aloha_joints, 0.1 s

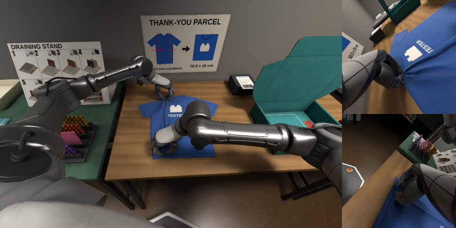R joints 67 22 -80 118 73 -54 -10, 381 157 815, 0 0 -100, -42 91 0, 17, tips 17 40 130, 24 69 133, 6 75 133, -11 75 131. L joints 46 57 -44 90 91 -60 -35, 681 296 815, 0 0 -100, -43 90 0, 9, tips 18 -46 128, 24 -68 133, 6 -75 133, -11 -77 131. Torso joints 670. Base. Head 22 48. Camera 129 32 1367, 62 25 -75, 37 -93 0
[0.796, 0.997, -0.765, 1.577, 1.590, -1.055, -0.608, 0.09, 0.018, -0.046, 0.128, 0.024, -0.068, 0.133, 0.006, -0.075, 0.133, -0.011, -0.077, 0.131, 1.175, 0.384, -1.391, 2.053, 1.281, -0.946, -0.168, 0.16, 0.017, 0.040, 0.130, 0.024, 0.069, 0.133, 0.006, 0.075, 0.133, -0.011, 0.075, 0.131, 0.670, 0.000, 0.000, 0.000, 0.384, 0.838]

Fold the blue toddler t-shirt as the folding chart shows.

[0.795, 0.996, -0.764, 1.573, 1.592, -1.056, -0.612, 0.18, 0.015, -0.035, 0.132, 0.025, -0.072, 0.134, 0.006, -0.076, 0.134, -0.012, -0.077, 0.131, 1.175, 0.383, -1.392, 2.053, 1.280, -0.948, -0.167, 0.24, 0.014, 0.031, 0.133, 0.025, 0.073, 0.135, 0.006, 0.076, 0.135, -0.011, 0.076, 0.131, 0.670, 0.000, 0.000, 0.000, 0.383, 0.838]
